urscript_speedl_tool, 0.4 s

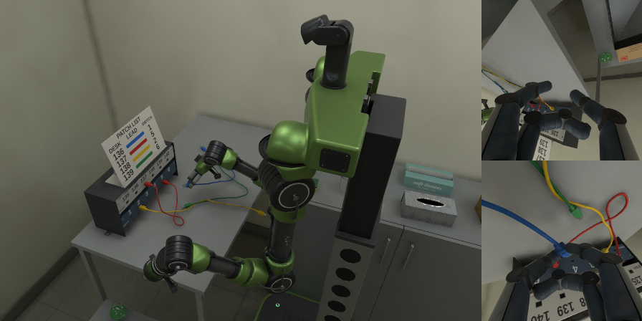R -222 1007 1184, -61 79 -6, -20 -23 -95, 0, tips 0 -10 145, 12 13 143, -12 -22 97. L -258 979 731, -13 79 60, -83 24 -50, 5, tips 0 21 146, 12 -23 146, -12 22 97. Base. Camera 1998, 0 60 80, 100 0 0

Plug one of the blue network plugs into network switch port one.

speedl(in_tool([0.022, 0.209, 0.086, 0.07, -0.02, 0.11]), a=5) # right
rq_move(255) # right
set_thumb([0.000, 0.000, 0.000]) # right
set_index([0.000, 0.000, 0.000]) # right
set_middle([0.000, 0.000, 0.000]) # right
speedl(in_tool([0.000, 0.001, 0.000, 0.00, 0.00, 0.00]), a=5) # left
rq_move(246) # left
set_thumb([0.000, 0.000, 0.000]) # left
set_index([0.000, 0.000, 0.000]) # left
set_middle([0.000, 0.000, 0.000]) # left
set_base([0.000, 0.000, 0.000])
